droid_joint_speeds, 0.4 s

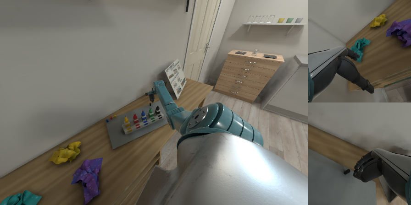R joints 34 37 31 60 13 -65 1, 481 -683 839, 0 0 -100, 73 -68 0, 6, tips 16 36 123, 24 57 125, 7 56 125. L joints 12 9 -17 144 0 -114 19, 374 179 914, -6 0 -100, -100 0 6, 96, tips 15 12 123, 21 -106 124, 4 -106 125. Torso joints 302. Base. Head -60 38. Camera 113 -75 1370, 39 -68 -61, -87 -50 0

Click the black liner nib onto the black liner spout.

[-0.18, -0.17, 0.08, 0.90, -0.46, -0.75, 0.71, 1.00, -0.003, 0.000, 0.001, 0.000, 0.000, 0.000, 0.000, 0.000, 0.000, 0.00, 0.00, 0.00, 0.00, 0.00, 0.00, 0.00, 0.00, 0.000, 0.000, 0.000, 0.000, 0.000, 0.000, 0.000, 0.000, 0.000, 0.000, 0.000, 0.000, 0.000, 0.00, 0.00]
